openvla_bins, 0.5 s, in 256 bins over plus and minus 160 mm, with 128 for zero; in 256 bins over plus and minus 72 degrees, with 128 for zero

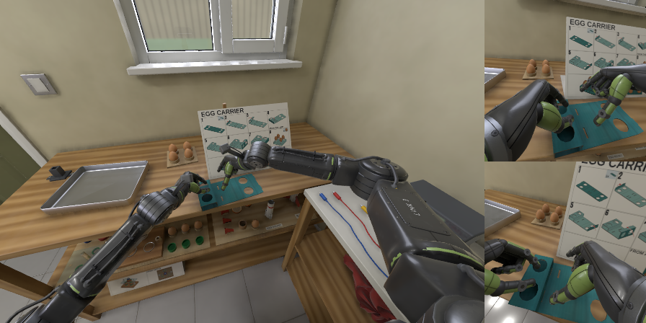R -82 64 649, -48 76 43, -26 -59 77, 62, tips 15 -6 124, 15 100 126, 6 43 74, -10 41 66, -22 39 60. L -138 91 618, 58 29 76, 44 68 -58, 9, tips 15 -30 124, 15 -64 125, 6 -43 74, -10 -40 66, -21 -39 60. Base. Camera 519, 0 -79 -61

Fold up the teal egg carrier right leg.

128 128 128 128 128 128 164 128 128 128 128 128 128 128 128 128 128 128 128 128 128 128 128 128 128 128 128 128 150 129 156 128 128 98 128 128 128 128 128 128 128 128 128 128 128 128 128
